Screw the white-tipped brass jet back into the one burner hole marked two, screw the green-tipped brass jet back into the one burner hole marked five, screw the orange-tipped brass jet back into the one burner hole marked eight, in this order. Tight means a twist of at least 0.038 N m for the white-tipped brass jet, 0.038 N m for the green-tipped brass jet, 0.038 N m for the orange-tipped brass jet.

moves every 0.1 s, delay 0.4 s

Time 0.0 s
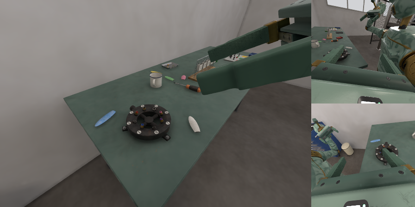C537 R518514287420550534541504591110e607535298 L435532263595507530529511405110e393598231 E488537

hold
R500497499e503497497 L500497499e497497494
R500491498e507489492 L500491498e492489482
R501483497501500500500e511481487 L501484497501500500500e489479474
R501476496e511476485 L501477497e488472475
R501472497e508473487 L500472498e487467480
R500475500e506476489 L500475500e491470484
R500479500e505480490 L500479500e495474485
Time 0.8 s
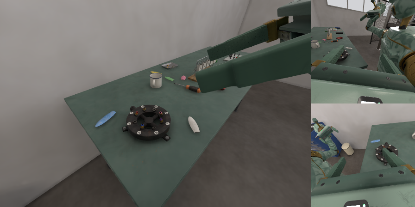C537 R518514288420550534541504591110e608535298 L435531264595507530529511405110e391598229 E488537

R501480500e505481491 L500480499e497475486
R501480500e505481491 L500480499e497475487
R500480500e504480491 L500480500e496474488
R500481500e504481492 L500481501e497475488
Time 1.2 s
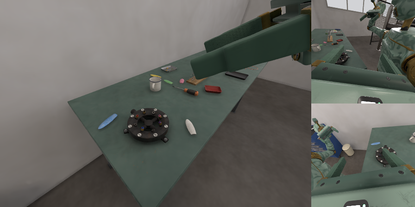C537 R517512291420549535541503591110e611533297 L434530268595507530529512405110e386595224 E488537

R500480500e504480492 L500480500e496473488
R500480501e504480492 L500480500e495473487
R500484501e504483492 L500484501499500500500e496475486
R500491502e505489492 L500491501e498481485
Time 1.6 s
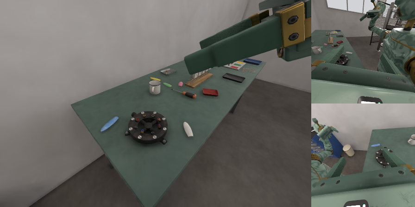C537 R517513295420550535541503591110e611534296 L434530272595507530529512405110e383593223 E488537

R500497501499500500500e504495495 L500498501e499491490
hold
hold
hold
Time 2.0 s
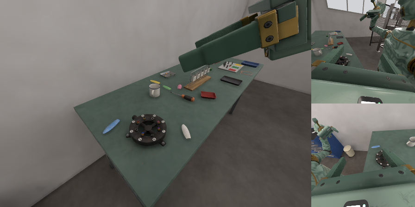C537 R516514299420549535541503591110e612534296 L433531275595507530529511405110e381590221 E488537

hold
hold
R500500499
R500502498500498499500
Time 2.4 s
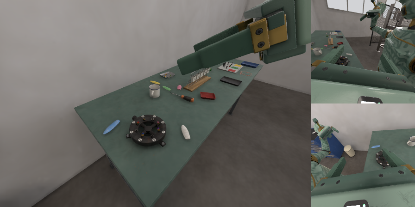C537 R516515300420550534541504591110e613534295 L433532276595507530529511405110e380589218 E488537

R501504497500496498500e505499495
R503505495499495498500e509500492
R504505493499494498500e510500491 L500499499
R503506492499492498500e512500489
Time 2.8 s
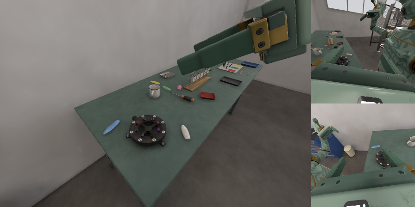C537 R516515299420550534541504591110e613534296 L433532276595507530530511405110e380589218 E488537

R504505491498491499500e511500488
R505504490497490500500e513501486
R506504489496490501500e516502483
R506501488496489503500e517500480
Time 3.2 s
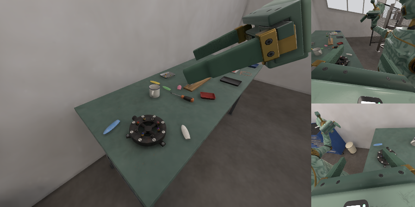C537 R517517297419553527533504594110e616534293 L433532276595507530529511405110e380589218 E488537

R507497488496489506500e517501478
R507493490495490509500e517502477
R508488493495492512500e518502474
R510483496495494515500e517503470 Le500499498
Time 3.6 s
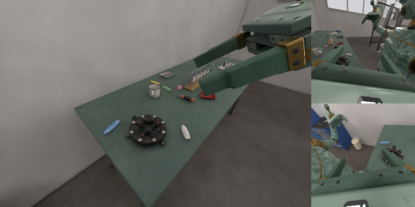C537 R519520293416553512519508598110e622535287 L433532276595507530529511405110e380589218 E488537

R513477500495497519500e516505467
R516472506495500522500e515506465
R521468514495504524500
R528466522496509526500
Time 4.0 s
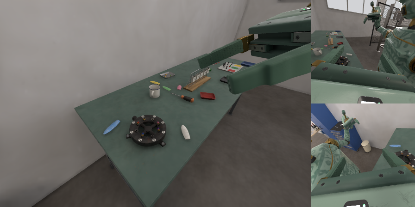C537 R522517290409541497504517599110e629536277 L433533276595507530529511405110e380589218 E488537

R536466530496514528500e512505459
R546468538496520528500e509508458
R557472544495525528500
R568481547494529526500
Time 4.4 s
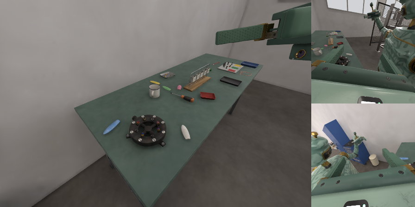C537 R530504294400509498500524597110e636537262 L433532276595507530529511405110e380589218 E488537

R580492548493533524500e500510457
R590505545490535522500e498510454
R597520540487536519500e495510456
R601535530483536517500e492513456
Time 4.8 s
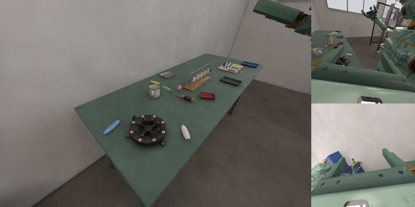C537 R551492311409471529519534592110e639540244 L433532276595507530529511405110e380589218 E488537

R603550520480536515500e489514458
R604564511475536511500
R597568507471534504500e490508472
R588562502471532498500e494503486 Le501500501
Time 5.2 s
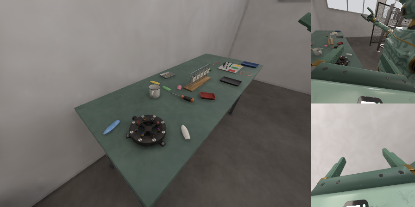C537 R590497329447457573548557567110e639545225 L433532276595507530529511405110e380589218 E488537

R579556495471529496500e497500491
R574551483471527496500e498500495
R568550473471524497500e498498495
R562546467471521497500e499497497
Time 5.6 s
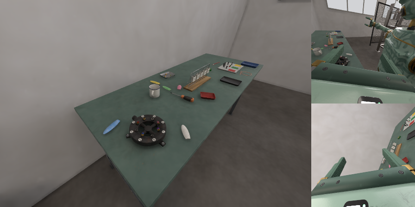C537 R633522334496486599562578513110e634548209 L433531276595507530529511405110e380588218 E488537

R555542461472519498500e499497498
R547538457474518499500e499496498
R541533455475516500500e499497498
R535528453476514500500e499495497
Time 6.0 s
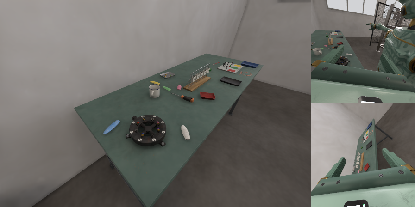C537 R663546325533526591561567458110e633549206 L433533276595507530529511405110e380589218 E488537

R529524454478513501500e499496497
R523520456480511501500e499496497
R519516459481509501500e500497500
R515512463483508501500e500498500
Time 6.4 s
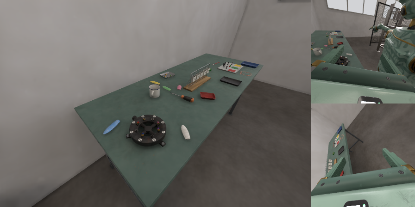C537 R683562307552556564548544424110e632548204 L433532276595507530530511405110e380589218 E488537

R512509467486507502500e500498500
R509506472488506501500e500498500
R507505477490504501500e500498500
R505503483492503501500e500499500
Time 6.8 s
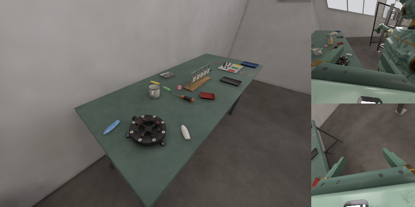C537 R692571288559572537535519408110e631547202 L433532276595507530529511405110e380589218 E488537

R503502488495503501500
R502501493497502500500
hold
hold
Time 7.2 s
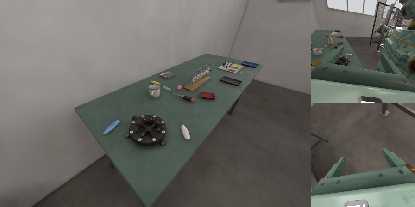C537 R696573276559578521528504404110e631546201 L433532276595507530530511405110e380589218 E488537

hold
B500499501
B500497503
B499495506
B499492510
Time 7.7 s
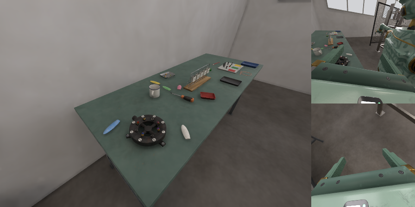C537 R696574274560579516526500403110e631545201 L433532276595507530529511405110e380589218 E488537

B499489514
B498485517
B498482520
B498480524
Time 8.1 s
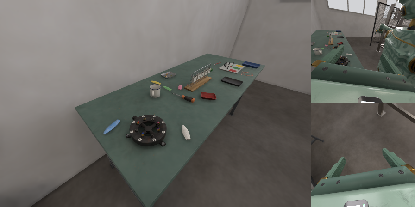C537 R696574274560579516526500403110e630545201 L433532276595507530529511405110e380589219 E488537

B498478528
B497475531
B497472533
B497469536
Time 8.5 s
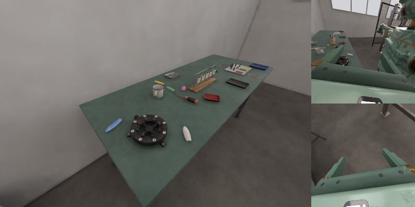C537 R696574274560579516526501403110e630545200 L433532276595507530529511405110e379589220 E488537

B497466539
B497464542
B497463545
B497461547
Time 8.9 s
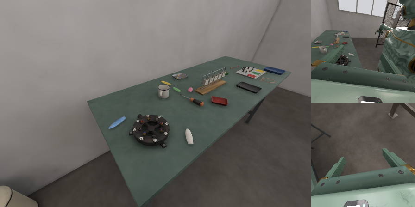C537 R696574274560579516526501403110e629545200 L433532276595507530529511405110e379589220 E488537

B496458550
B496456552
B496455553
B497453555
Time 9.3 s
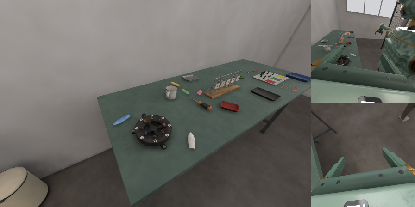C537 R696574274560579516526501403110e629545199 L433532276595507530530511405110e378589221 E488537

B497452557
B496451559
B496449560
B496448561
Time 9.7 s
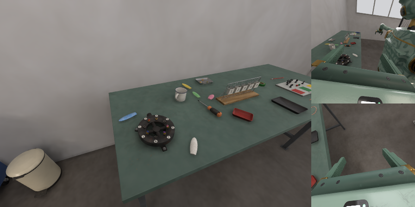C537 R696574274560579516526501403110e628545199 L433532276595507530530511405110e378589221 E488537

B496448562
B497447562
B497447563
B496447564
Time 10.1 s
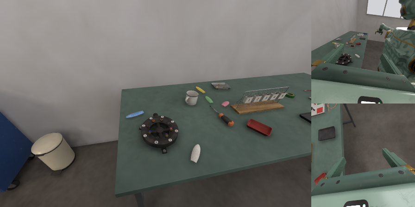C537 R696574274560579516526501403110e628545199 L433532276595507530530511405110e378589221 E488537

B496447564
B496446563
B496446563
B496447563
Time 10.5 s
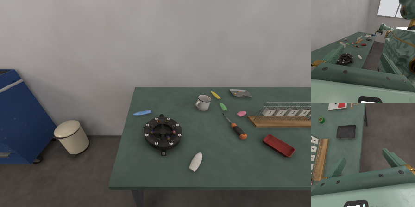C537 R696574274560579516526500403110e628545198 L433532276595507530530511405110e378589221 E488537

B496448562
B497449561
B497450559
B496450558
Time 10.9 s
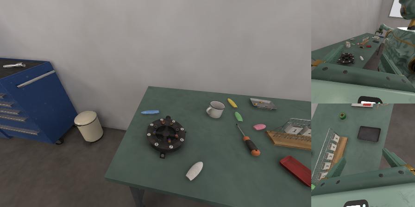C537 R696574274560579516526501403110e628545198 L433532276595507530530511405110e377589221 E488537

B496451557
B496453556
B497455554
B497457552
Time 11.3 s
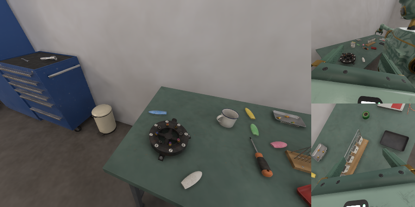C537 R696574274560579516526500403110e628545198 L433532276595507530530511405110e378589221 E488537

B497458550
B496460547
B496462545
B497464542
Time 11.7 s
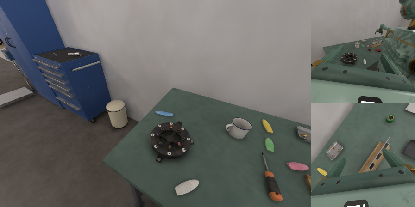C537 R696574274560579516526501403110e628545199 L433532276595507530530511405110e378589221 E488537

B497467540
B497470537
B497472533
B498474530
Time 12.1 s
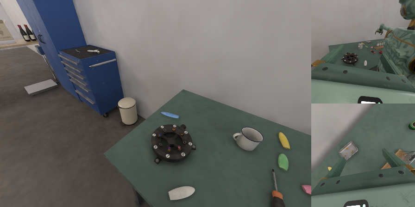C537 R696574274560579516526501403110e629545199 L433532276595507530530511405110e378589221 E488537

B498476527
B498479524
B498483521
B498486518
